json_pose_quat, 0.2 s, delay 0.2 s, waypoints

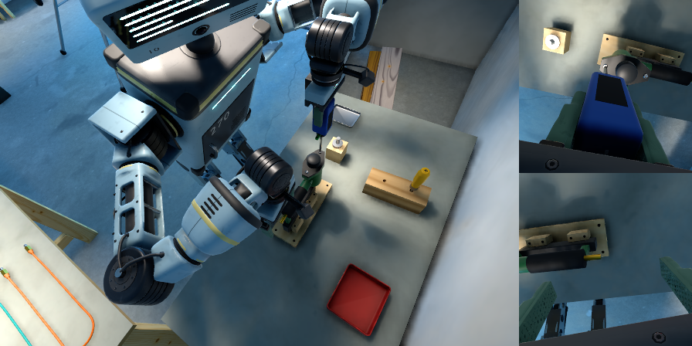R 407 -192 1035, 1 1 -100, 10 -99 -1, 110. L 390 61 1138, -1 0 -100, 1 -100 0, 42. Base. Camera 594 -385 1673, -40 35 -85, 82 56 -15
{"right": {"position": [0.407, -0.192, 1.035], "rotation": [0.004, -0.999, -0.051, -0.005], "gripper": 0.110}, "left": {"position": [0.390, 0.061, 1.138], "rotation": [0.001, 1.000, 0.003, -0.006], "gripper": 0.042}, "base": [0.000, 0.000, 0.000]}

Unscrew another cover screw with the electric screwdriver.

{"left": {"position": [0.390, 0.061, 1.133], "rotation": [0.000, 1.000, 0.003, -0.005], "gripper": 0.032}}
